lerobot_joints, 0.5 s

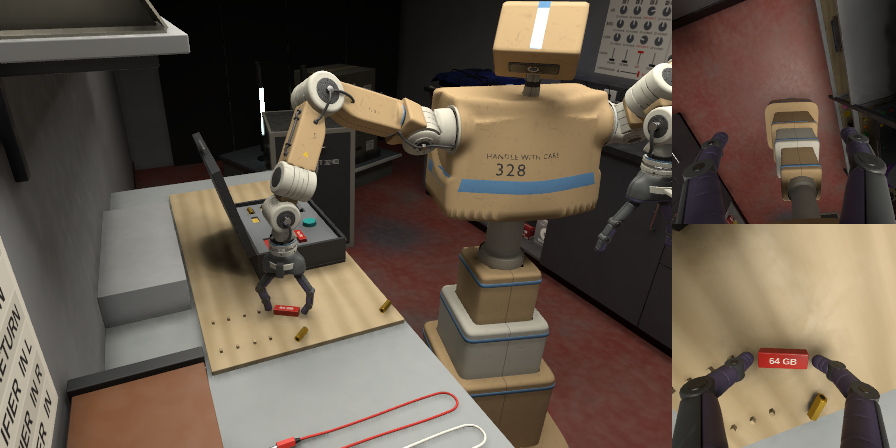R joints -28 121 -25 91 -32 25 32, 256 -632 31, 0 0 -100, 27 96 0, 67, tips 0 -44 146, 0 40 147. L joints 132 -6 -119 76 -67 48 -99, 406 59 228, 0 0 -100, 0 -100 0, 126, tips 0 75 146, 0 -74 147. Torso joints 510. Base. Camera 1158 -625 686, -89 10 -45, 12 99 -1
{"right_j1.pos": -28.1, "right_j2.pos": 120.7, "right_j3.pos": -24.9, "right_j4.pos": 91.1, "right_j5.pos": -31.6, "right_j6.pos": 25.4, "right_j7.pos": 32.5, "right_grip.pos": 53, "right_thumb_x.pos": 0.0, "right_thumb_y.pos": -43.5, "right_thumb_z.pos": 146.1, "right_index_x.pos": 0.0, "right_index_y.pos": 40.3, "right_index_z.pos": 146.5, "left_j1.pos": 132.5, "left_j2.pos": -6.3, "left_j3.pos": -119.0, "left_j4.pos": 76.2, "left_j5.pos": -67.4, "left_j6.pos": 47.6, "left_j7.pos": -98.7, "left_grip.pos": 100, "left_thumb_x.pos": 0.0, "left_thumb_y.pos": 74.6, "left_thumb_z.pos": 146.0, "left_index_x.pos": 0.0, "left_index_y.pos": -74.0, "left_index_z.pos": 146.6, "t1.pos": 510.0, "forward.pos": 0.0, "left.pos": 0.0, "turn_left.pos": 0.0}

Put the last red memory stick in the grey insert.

{"right_j1.pos": -28.0, "right_j2.pos": 120.7, "right_j3.pos": -24.9, "right_j4.pos": 91.1, "right_j5.pos": -31.6, "right_j6.pos": 25.4, "right_j7.pos": 32.5, "right_grip.pos": 30, "right_thumb_x.pos": 0.0, "right_thumb_y.pos": -20.3, "right_thumb_z.pos": 142.8, "right_index_x.pos": 0.0, "right_index_y.pos": 14.8, "right_index_z.pos": 141.7, "left_j1.pos": 132.4, "left_j2.pos": -6.3, "left_j3.pos": -119.0, "left_j4.pos": 76.2, "left_j5.pos": -67.4, "left_j6.pos": 47.6, "left_j7.pos": -98.7, "left_grip.pos": 100, "left_thumb_x.pos": 0.0, "left_thumb_y.pos": 74.6, "left_thumb_z.pos": 146.0, "left_index_x.pos": 0.0, "left_index_y.pos": -74.0, "left_index_z.pos": 146.6, "t1.pos": 510.0, "forward.pos": 0.0, "left.pos": 0.1, "turn_left.pos": 0.0}
